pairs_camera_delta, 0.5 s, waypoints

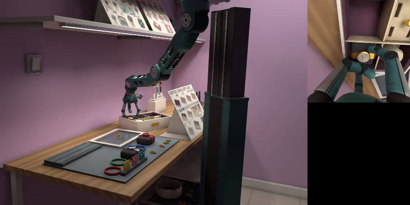R -152 90 1914, -2 99 17, 23 17 -96, 49, tips 0 30 107, 31 18 154, -29 17 156. Base. Camera 489, 2 -98 -17

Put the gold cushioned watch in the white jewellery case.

position x=+1 y=-18 z=-3 rotation rx=+0.1 ry=+0.0 rz=-0.1 grip=+5 index index_x=+0 index_y=+0 index_z=+0 middle middle_x=-6 middle_y=+4 middle_z=-4 | base forward=+0 left=+0 turn_left=+0.0
